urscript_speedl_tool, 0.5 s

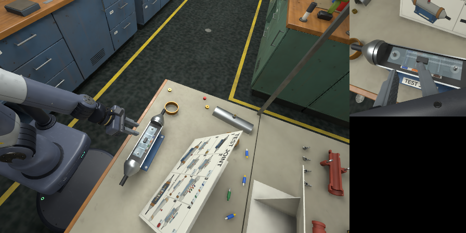R -115 640 358, 70 71 6, 12 -4 -99, 32. Base. Camera 785, 7 83 56, 100 -8 0

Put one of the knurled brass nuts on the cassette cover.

speedl(in_tool([-0.039, -0.046, -0.044, 0.40, -0.03, -0.57]), a=5)
rq_move(180)
set_base([0.000, 0.000, 0.000])
